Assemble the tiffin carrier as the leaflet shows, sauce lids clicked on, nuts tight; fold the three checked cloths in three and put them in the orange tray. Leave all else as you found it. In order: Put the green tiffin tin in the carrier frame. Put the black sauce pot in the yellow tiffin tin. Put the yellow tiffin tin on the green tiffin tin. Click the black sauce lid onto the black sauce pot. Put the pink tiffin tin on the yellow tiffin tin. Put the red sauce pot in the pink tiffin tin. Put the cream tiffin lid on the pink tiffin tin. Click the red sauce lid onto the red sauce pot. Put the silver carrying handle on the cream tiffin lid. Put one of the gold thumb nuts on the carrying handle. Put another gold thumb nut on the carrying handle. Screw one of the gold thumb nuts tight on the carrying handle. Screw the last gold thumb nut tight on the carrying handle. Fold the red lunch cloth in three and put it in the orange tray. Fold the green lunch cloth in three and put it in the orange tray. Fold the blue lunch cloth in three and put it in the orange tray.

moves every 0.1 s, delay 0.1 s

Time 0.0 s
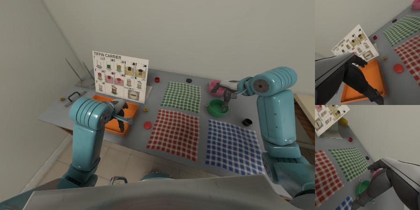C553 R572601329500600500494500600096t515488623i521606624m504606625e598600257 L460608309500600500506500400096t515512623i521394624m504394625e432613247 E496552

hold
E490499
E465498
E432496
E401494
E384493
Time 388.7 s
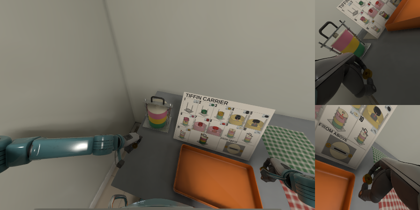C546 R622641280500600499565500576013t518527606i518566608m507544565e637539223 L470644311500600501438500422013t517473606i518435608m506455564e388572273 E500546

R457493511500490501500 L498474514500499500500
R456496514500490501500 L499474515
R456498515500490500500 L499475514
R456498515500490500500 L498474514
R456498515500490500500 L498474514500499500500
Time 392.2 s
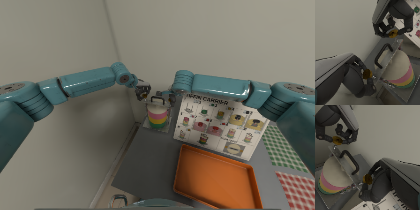C546 R520602355500600500501500600013t517526606i518565607m506545564e588550301 L482603365500600500444500417013t518473607i517435608m506455564e413549299 E500546

hold
R500501499 L500501500
R500503499 L501502500
R499505499 L501503499
R499506499 L501505499
R499506499 L501505500
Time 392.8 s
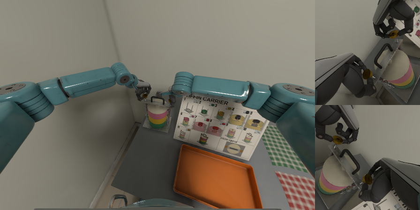C546 R520604355500600500501500600013t517526606i518565607m506545564e588552301 L483604365500600500444500417013t518473607i517435608m506455564e413550299 E500546

R500505499 L501505500
R500504499 L500504500
R500504499 L500503499
hold
hold
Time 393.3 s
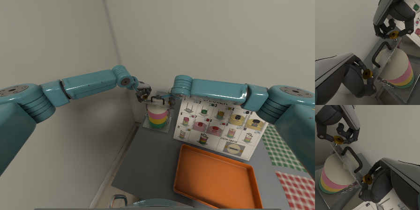C546 R520606354500600500501500600013t517526606i518565607m506545564e588553301 L483606365500600500444500417013t518473607i517435608m506455564e413551299 E500546

hold
hold
L500500501
hold
L500501500
L500501500
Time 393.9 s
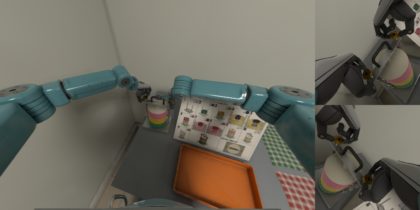C546 R520606354500600500501500600013t517526606i518565607m506545564e588553301 L483606365500600500444500417013t518473607i517435608m506455564e413551299 E500546

L500502500
Rt501502499i500496499 L500502500
L500502500
hold
L500502500
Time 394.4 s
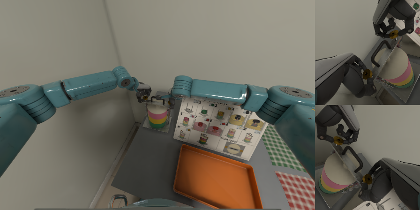C546 R520606354500600500501500600013t518527607i518565608m506545564e588553301 L483607365500600500444500417013t518473607i517435608m506455564e413552299 E500546

hold
L500502500
hold
L500502500
hold
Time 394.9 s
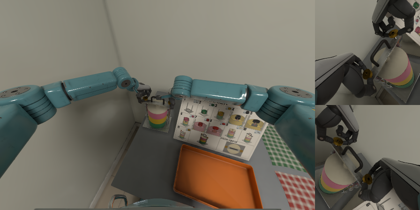C546 R520606354500600500501500600013t518527607i517565608m506545564e588553301 L483608365500600500444500417013t518473607i517435608m506455564e413552299 E500546

hold
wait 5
R500501500
hold
R500502500
hold
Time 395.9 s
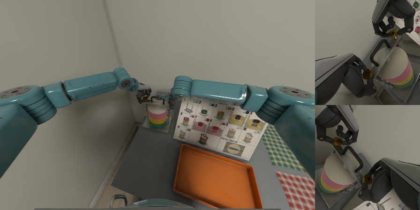C546 R520607354500600500501500600013t518527607i517565608m506545564e588553300 L483608365500600500444500417013t518473607i517435608m506455564e413552299 E500546

R499501500
R499501500
R500502500
hold
R500501500
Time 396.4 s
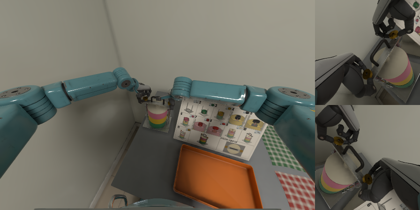C546 R520608354500600500501500600013t518527607i517565608m506545564e588553300 L483608365500600500444500417013t518473607i517435608m506455564e413552299 E500546

R500501500
R500501500
R500501500
Rt499501499i501495498
hold
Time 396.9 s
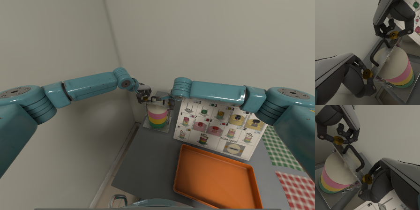C546 R520608354500600500501500600013t518527607i517565608m506545564e588554300 L483608365500600500444500417013t518473607i517435608m506455564e413552299 E500546

R500500500
hold
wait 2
L500501500
hold
L500502500
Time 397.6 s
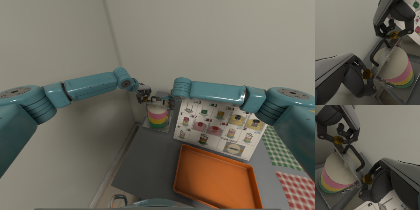C546 R520608354500600500501500600013t517526607i518565608m506545564e588554300 L483608365500600500444500417013t518473607i517435608m506455564e413552299 E500546

hold
L500502500
L500502501
L500502501
L500500500
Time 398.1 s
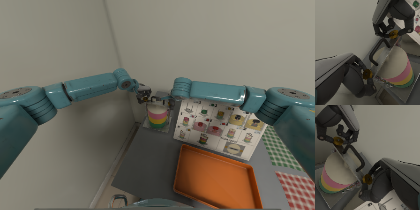C546 R520608354500600500501500600013t517526607i518565608m506545564e588554300 L483609365500600500444500417013t518473607i518436607m506455564e413553299 E500546

hold
hold
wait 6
R500501500
R500502500
R500502500
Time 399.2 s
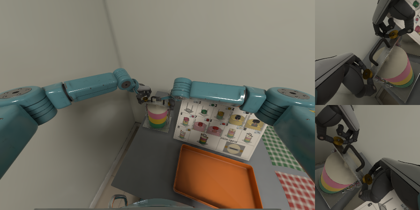C546 R520608354500600500501500600013t517526607i518565608m506545564e588554300 L483609365500600500444500417013t518473607i518435607m506455564e413553299 E500546

R500502500
R500503500
hold
R500503500 Lt498498499
R500504500
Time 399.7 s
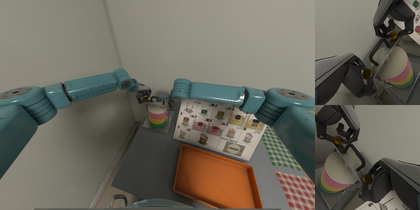C546 R520609354500600500501500600013t517526606i518565607m506545564e588555300 L483609365500600500444500417013t518473607i518435607m506455564e413553299 E500546

R500500500
R500499500
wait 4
Lt500497499i500503499m500500501
Lt500501500i500497500m500500502
Lt500503500i500495500m500500503
Lm500500503
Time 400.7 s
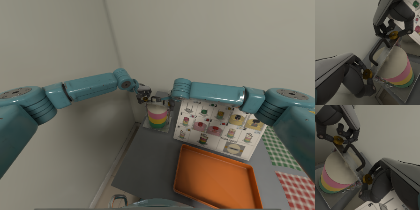C546 R520609354500600500501500600013t517526606i518565607m506545564e587555300 L483609365500600500444500417015t517474607i517434607m506455566e413553299 E500546

hold
Lm500500502
hold
Lt500498500i500502500m500500502
Lt500496499i500506499
Lt500493499i501508499
Lt499493499i501508499m500500501
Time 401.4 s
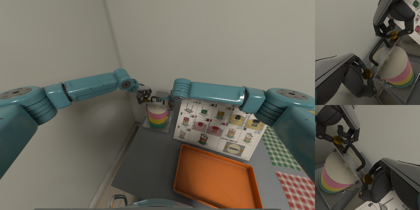C546 R520609354500600500501500600013t517526606i518565607m506545564e587555300 L483609365500600500444500417016t517475607i517432607m506455570e413553299 E500546

hold
Lt498494498i502505498
Lt497494498i503505498
Lt496494498i504506498
Lt496493498i505506498
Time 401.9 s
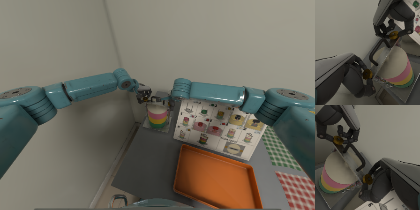C546 R520609354500600500501500600013t517526606i518565607m506545564e587555300 L483609365500600500444500417013t514473607i520435608m506455571e413553299 E500546

Lt496493498i504507498
Lt496492499i503507498
hold
Lt497498500i502502500m500500501
Lt497501500i503499500
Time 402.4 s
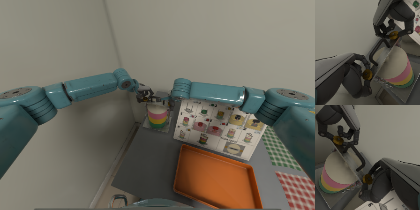C546 R520609354500600500501500600013t517526606i518565607m506545564e587555300 L483609365500600500444500417009t507470607i527438608m506455571e413553299 E500546

Lt496503499i504497499
Lt499503499i501497499
Lt504503500i496496500
Lt510503500i491495500
Lt512503500i489496500
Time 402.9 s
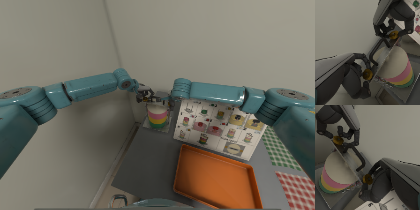C546 R520609354500600500501500600013t517526606i518565607m506545564e587555300 L483609365500600500444500417013t505473607i529435607m506455572e413553299 E500546

Lt509501500i491499500
Lt505498499i496503499
Lt502495499i499507499
Lt501493499i500508499
Lt499494499
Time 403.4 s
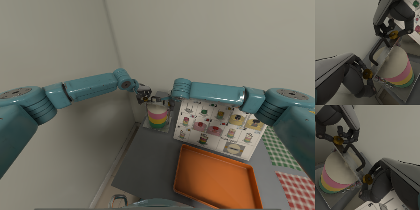C546 R520609354500600500501500600013t517526606i518565607m506545564e588555300 L483609365500600500444500417015t517475606i518434607m506455572e413553299 E500546

Li502506498
Lt498494499i503506498
Lt497493498i504506498
Lt496493498i504506498
Lt496492498i504507498
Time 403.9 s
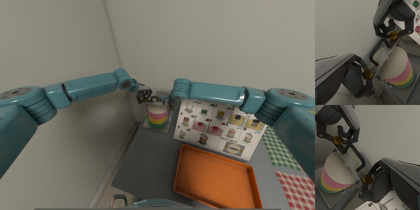C546 R520609354500600500501500600013t517526606i518565607m506545564e588555300 L483609365500600500444500417013t512473607i522436608m506455572e413553299 E500546

Lt496492499i503507498
Lt497492499i502507498
Li501507498
Lt498500499i503501499
Lt497503499i504498499
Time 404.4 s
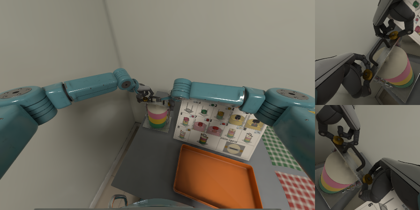C546 R520609354500600500501500600013t517526606i518565607m506545564e587555300 L483609365500600500444500417008t506470607i528438608m506455572e413553299 E500546

Li502496499
Lt502503500i498495500
Lt508503500i493495500
Lt512503500i489496500
Lt511502500i490498500
